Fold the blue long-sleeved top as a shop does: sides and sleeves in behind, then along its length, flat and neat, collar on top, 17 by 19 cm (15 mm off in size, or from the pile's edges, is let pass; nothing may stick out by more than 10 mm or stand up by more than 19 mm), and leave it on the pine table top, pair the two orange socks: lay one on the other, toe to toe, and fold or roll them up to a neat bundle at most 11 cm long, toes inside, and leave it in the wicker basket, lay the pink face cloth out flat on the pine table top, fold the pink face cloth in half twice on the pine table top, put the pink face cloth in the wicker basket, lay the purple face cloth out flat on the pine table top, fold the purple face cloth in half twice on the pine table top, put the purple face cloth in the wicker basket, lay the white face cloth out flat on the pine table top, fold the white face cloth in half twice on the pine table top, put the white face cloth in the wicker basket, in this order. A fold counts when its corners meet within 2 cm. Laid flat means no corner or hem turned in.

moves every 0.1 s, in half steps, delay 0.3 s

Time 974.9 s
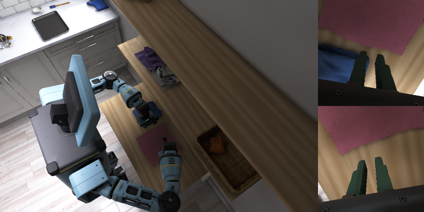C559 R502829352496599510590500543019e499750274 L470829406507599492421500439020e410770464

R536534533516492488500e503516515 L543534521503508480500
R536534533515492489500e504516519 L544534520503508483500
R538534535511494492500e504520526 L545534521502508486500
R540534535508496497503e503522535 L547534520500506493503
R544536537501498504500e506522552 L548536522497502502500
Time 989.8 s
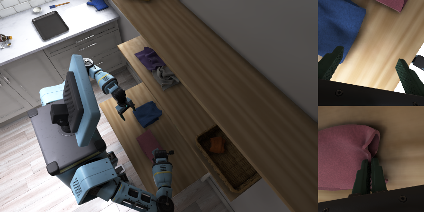C559 R488856356492598520552521417004e492776273 L438825426520596482431501427090e369765487

R489460518492500493500 L485498521498500497500
R487464522490500493500 L489500518498500497500
R484468526487502492500 L492500516
R481472531487502492500 L491498514497500500500
R479474533487500492500 L491498514497500500500
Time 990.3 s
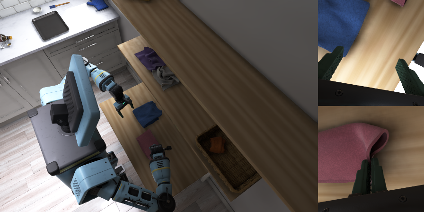C559 R486848359498599516553515416004e494774276 L435824431522595479431500427090e361763489

R479478533487500492500 L491498514499500498500
R480480534487500492500 L489498515499500498500
R479484535487502492500e505496571 L491498514498500497500
R477488536487502492500e501496573 L492500516
R475494538487500492500 L492500516499500498500
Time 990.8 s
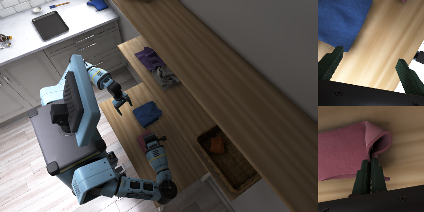C559 R480840368506600503553499415004e497775291 L432824436524594477431500427090e354761489

R474500536488500494500 L491500514497500500500
R477504536490500493500 L491496514496500498500
R479510535489500491500 L491498514
R477514536487502492500 L491498514499500498500
R478516534488502494500 L492498513499500498500
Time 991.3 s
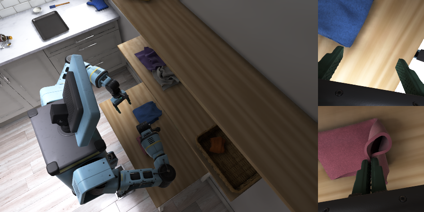C559 R473838378513599491551486415004e496775311 L429823440526593475431500427090e348759489

R485512521 L496500508
hold
hold
hold
hold
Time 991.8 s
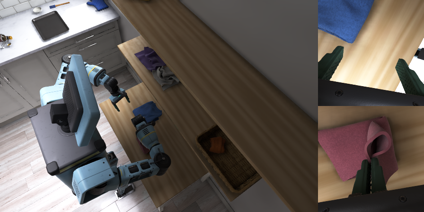C559 R468841386518597483550476417004e491778327 L427823443527593474431500427090e343758489

hold
R494506509494500495500 L495498506
R490512517487500492500 L492498513499500498500
R485514521486502491500 L491498514
R487514519486502491500e475500550 L491498514
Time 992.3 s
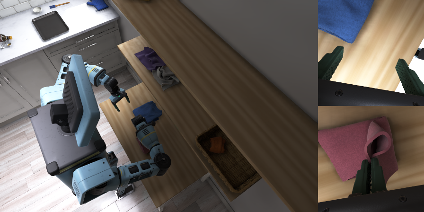C559 R468841386519597482549475417004e491778326 L427823443527593474431500427090e343758489

R489516515486500491500e477490554 L492498513499500498500
R490516517486500491500e477486554 L492498513
R490518517486502491500e471492551 L491500514497500500500
R491520514484502492500e468494548 L492498513
R491522511484500492500e465492548 L494498512499500498500
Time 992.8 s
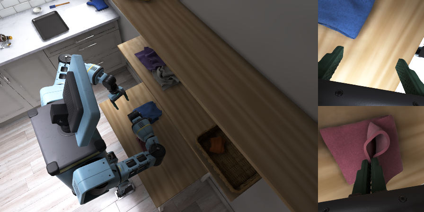C559 R465845391527591469546460421004e485778340 L425822447529592473431500427090e339756489

R493522510487500492500e465498540 L493500510
R496510508494500495500 L495498506499500498500
L498500501
hold
hold
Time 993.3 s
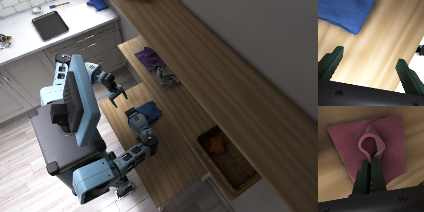C559 R463850395533584457541446426004e476777353 L423822451530591472431500427090e335755488

hold
hold
R498504504
R496506505
R495504506
R496502508500500500510
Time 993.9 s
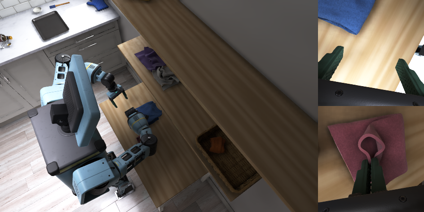C559 R463851395533584457541446427004e475777354 L423822451530591472431500427090e334755488

R498500507500500500505
R496498505
R496498505499500498506
R496498505500502500517
R494494509
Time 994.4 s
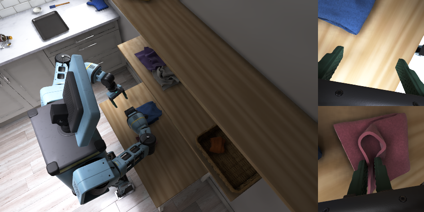C559 R462852397533584457541446427010e473777355 L423822451530591472431500427090e334755488

R494488512500500500508
R494482512
R494480509500500500505
R494478505508500504500
R496480501516498508506
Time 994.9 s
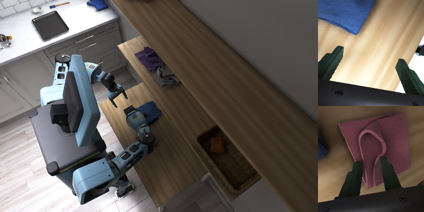C559 R460850399533584457541446426032e471777357 L423822451530591472431500427090e334755488

R496480495519498509500
R492478493519498509505 L500500500
R491474491520498510500
R492472486520498510506
R493472480519500509500
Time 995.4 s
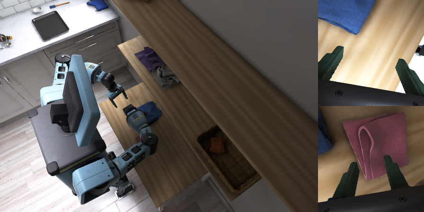C559 R459845400530588464544453423043e477774353 L423822451530591472431500427090e334755488

R492472479517500510500e534486458
R495482486
R499494496504500502500
R497502500500500500500
hold
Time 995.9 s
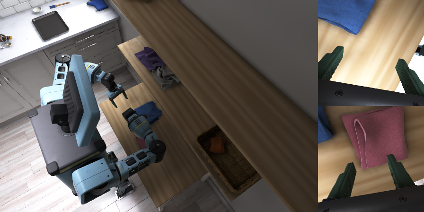C559 R457837396522596483548475416054e487771342 L423822451530591472431500427090e334754488

R504502502497500500495
R525510517492500499500
R545520531486500498495
R550526535482500496500
R544526530482500496496
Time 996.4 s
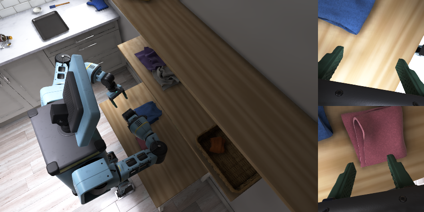C559 R457836395521596484549476416051e487771341 L423822451530591472431500427090e334754488

R531526519485500496500
R523526511486502495500
R516526505490500497500
R511528502
R509530499
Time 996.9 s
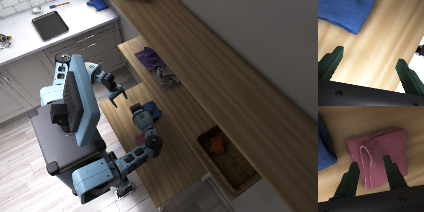C559 R468843403524592469547462421042e481772350 L423822451530591472431500427090e334754488

R508528494
R505516496
hold
R500500500
hold
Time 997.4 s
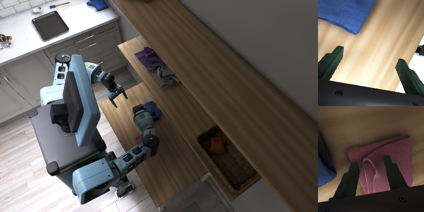C559 R471850403525590465547457423042e477776352 L423822451530591472431500427090e334755488

R500500500500500500492
R502500499503500500500
R500502497504500502493
R502502496
R500504497504500502493
R502504499504500502500
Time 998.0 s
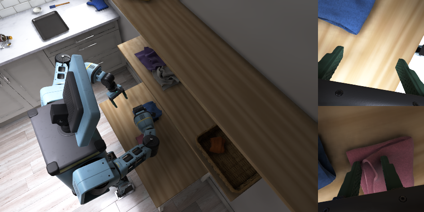C559 R471851403525591466547458422034e478776351 L423822451530591472431500427090e334754488

R502502496502500503493e506494495
R502502496502500503500e508494494
R502502499504500502496
R502504499
R503502498503500500495
